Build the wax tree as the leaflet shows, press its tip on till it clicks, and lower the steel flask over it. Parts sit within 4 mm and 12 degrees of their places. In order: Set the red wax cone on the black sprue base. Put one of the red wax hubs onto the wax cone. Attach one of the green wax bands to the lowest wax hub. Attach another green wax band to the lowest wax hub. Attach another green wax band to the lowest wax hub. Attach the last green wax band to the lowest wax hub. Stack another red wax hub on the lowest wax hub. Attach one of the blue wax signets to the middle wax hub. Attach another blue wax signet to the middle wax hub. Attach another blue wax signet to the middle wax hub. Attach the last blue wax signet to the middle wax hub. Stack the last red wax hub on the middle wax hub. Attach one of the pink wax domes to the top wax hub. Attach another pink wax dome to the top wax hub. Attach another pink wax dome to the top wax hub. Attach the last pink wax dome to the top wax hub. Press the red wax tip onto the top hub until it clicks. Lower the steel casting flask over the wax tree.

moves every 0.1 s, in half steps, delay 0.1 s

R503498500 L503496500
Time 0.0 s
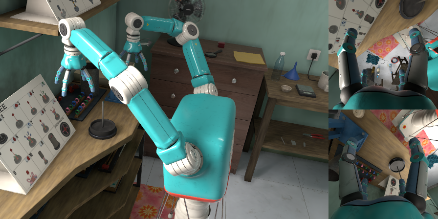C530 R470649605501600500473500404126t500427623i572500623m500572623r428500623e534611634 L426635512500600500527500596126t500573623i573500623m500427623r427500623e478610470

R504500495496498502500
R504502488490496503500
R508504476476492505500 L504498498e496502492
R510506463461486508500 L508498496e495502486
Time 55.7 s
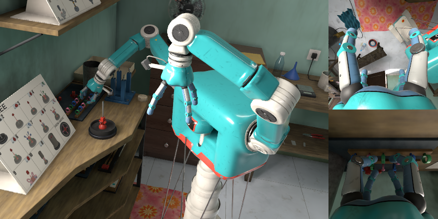C530 R414703610451587509427465441035t500475623i524500623m500524623r476500623e487625650 L512606438500600500449500586126t500573623i573500623m500427623r427500623e574588423

R492516501t500504500i495500500m500495500r505500500
R496508502t500504500i495500500m500495500r505500500
Rt500504500i495500500m500495500r505500500
R500498500t500504500i495500500m500495500r505500500
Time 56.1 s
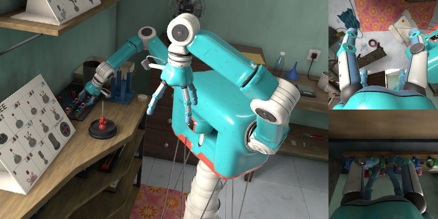C530 R412706610451587509427465441026t500480623i520500623m500519623r481500623e486627649 L512606438500600500449500586126t500573623i573500623m500427623r427500623e574588423

Rt500504500i495500500m500495500r505500500
Rt500504500i495500500m500495500r505500500
Rt500504500i495500500m500495500r506500500
Rt500504500i495500500m500495500r506500500
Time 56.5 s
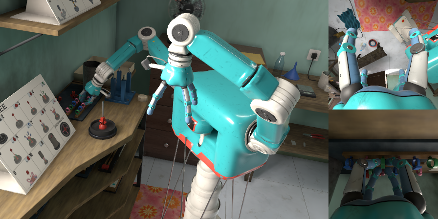C530 R412706610451587509427465441015t500485623i514500623m500513623r487500623e485627649 L512606438500600500449500586126t500573623i573500623m500427623r427500623e574588423

Rt500504501i494500500m500494500r506500500
Rt500504501i494500500m500494500r506500500
Rt500505500i498500499r502500499
Rt500506500i500500499m500499499
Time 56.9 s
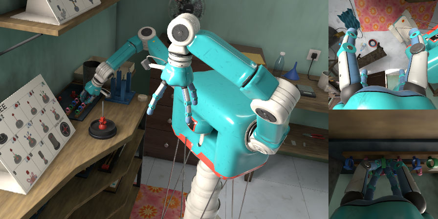C530 R412706610451587509427465441006t500490624i510500624m500509625r491500625e486627649 L512606438500600500449500586126t500573623i573500623m500427623r427500623e574588423

Rt500503498i495500497m500495497r506500497
Rt500505496i489500495m500489494r511500495
Rt500504497r510500496
Ri491500496m500491496r509500496
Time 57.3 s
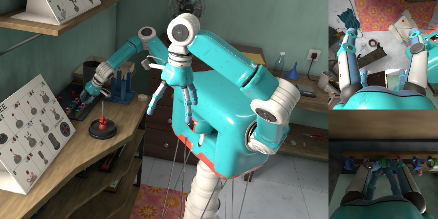C530 R412706610451587509427465441003t500492623i509500624m500508624r492500624e485627649 L512606438500600500449500586126t500573623i573500623m500427623r427500623e574588423

R502496501
R502488501
R503478500502498501500
R516474492507488498500t500505497m500491495
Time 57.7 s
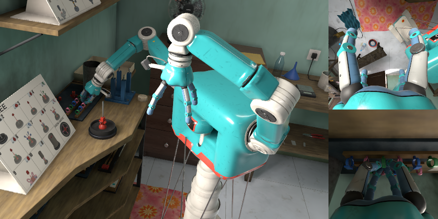C530 R412705610451587509427465441003t500491623i509500624m500508624r492500624e486626650 L512606438500600500449500586126t500573623i573500623m500427623r427500623e574588423

R530478483514476495500m500490495
R543480472522460491500i490501496
R556482465530448487500
R564482458532442487500i490501495r510501495
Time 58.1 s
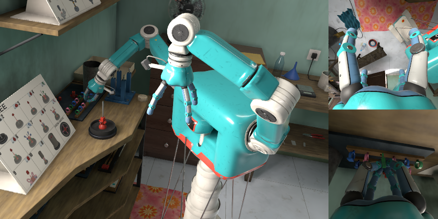C530 R419700606454588509442478422003t500492623i509500624m500508624r492500624e489624650 L512606438500600500449500586126t500573623i573500623m500427623r427500623e574588423

R564482455532440487500i490501495r510501495
R559482454532438484500r510501495
R556484452532438484500r510501495
R551484448530436483500i489501494m501489494
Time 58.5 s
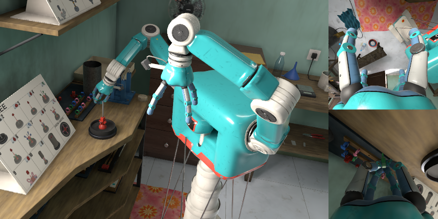C530 R433697595459591511483504402003t500492623i509500624m500508624r492500624e487624649 L512606438500600500449500586126t500573623i573500623m500427623r427500623e574588423

R548484446529436482500i489501494m501489494r510501494
R541484446529436482500t500505497i489501494m501489494r511501494
R536486445527436480500i489501494m501489494r511501494e445532466
R540488443526436479500i488501494m501489494r511501495
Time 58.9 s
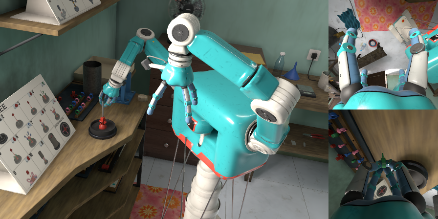C530 R442694585465593513527523406003t500492623i509500624m500508624r492500624e480629646 L512606438500600500449500586126t500573623i573500623m500427623r427500623e574588423

R543490442524436481500
R543494442522436481500
R542496441522434481500
R533496442520434483500
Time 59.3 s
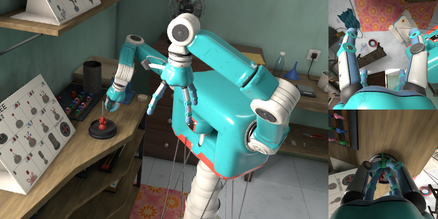C530 R452693570474595515575530441003t500492623i509500624m500508624r492500624e464638633 L512606438500600500449500586126t500573623i573500623m500427623r427500623e574588423

R525498446519434484500
R514500451516432485500
R506500455516432485500
R499500462515438486500
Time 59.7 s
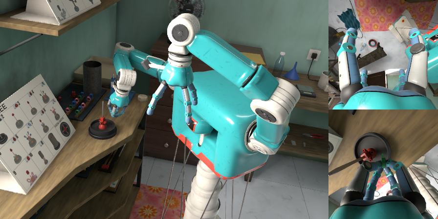C530 R457693559478596516597524491003t500492623i509500624m500508624r492500624e456643620 L512606438500600500449500586126t500573623i573500623m500427623r427500623e574588423

R493504470513446490500i488501494m501489494r511501494
R490508480508462493500t500505498i488501494m501489494r511501494
R492510491504480498500i488501494m501489494r511501494
Ri488501494m501489494r510501495
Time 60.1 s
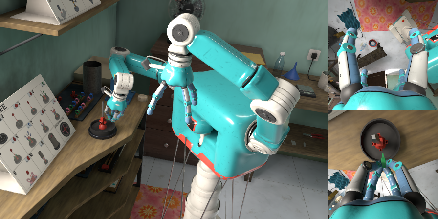C530 R455695553479596516595516527003t500492623i509500624m500508624r492500624e453645615 L512606438500600500449500586126t500573623i573500623m500427623r427500623e574588423

Ri488501493m501489493r510501494
Ri488501493m501489494r510501494
Ri488501493m501489494r510501494
Ri488501493m502489494r510501494
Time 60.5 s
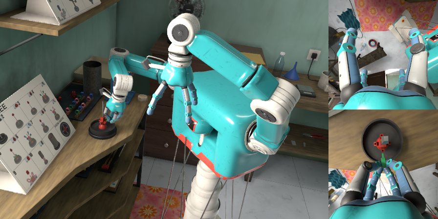C530 R455695553479596516595516528002t500492623i509500624m500508624r492500624e453645615 L512606438500600500449500586126t500573623i573500623m500427623r427500623e574588423

Ri488501494m502489494r510501495
Ri488501494m502489494r510501495
Ri488501494m502489494r510501495
Ri488501493m502489494r510501495
Ri488501493m502489494r510501495
Ri488501493m502489494r510501495
R498502503i488501494m502489494r510501495
R496506505i488501494m502489494r510501495
